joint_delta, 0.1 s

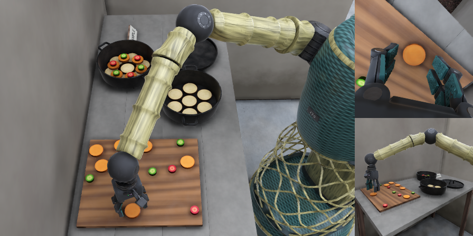R joints 115 8 44 70 -48 -65 134, 898 9 871, 0 -1 -100, 100 -4 0, 68. Torso joints 538. Base. Camera 993 575 1993, -26 -57 -78, -91 42 0

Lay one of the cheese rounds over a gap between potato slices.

R498499498500499503501500 B500500500
